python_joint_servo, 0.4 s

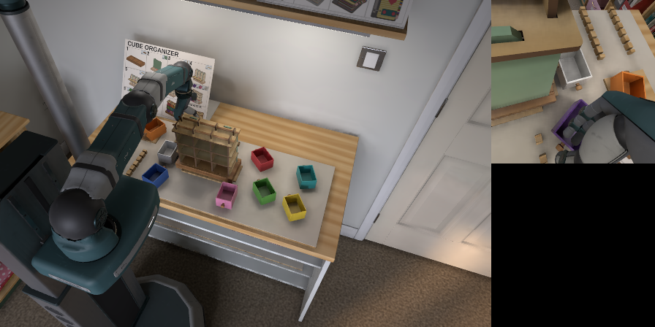R joints -97 80 34 71 -115, 16 660 97, 52 25 -82, -67 -48 -57, 19, tips 15 30 125, 21 64 125, 5 64 125. Torso joints 758. Base. Camera 534 -287 1108, -19 62 -76, 94 33 3
arm.servo_j([-1.693, 1.402, 0.587, 1.241, -2.007])
arm.gripper.move(0.019)
arm.move_thumb(0.015, 0.030, 0.125)
arm.move_index(0.021, 0.064, 0.125)
arm.move_middle(0.005, 0.064, 0.125)
torso.move(0.758)
base.move(0.000, 0.000, 0.000)

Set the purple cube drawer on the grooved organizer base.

arm.servo_j([-1.693, 1.523, 0.462, 1.244, -2.005])
arm.move_index(0.021, 0.064, 0.126)
arm.move_middle(0.004, 0.063, 0.126)
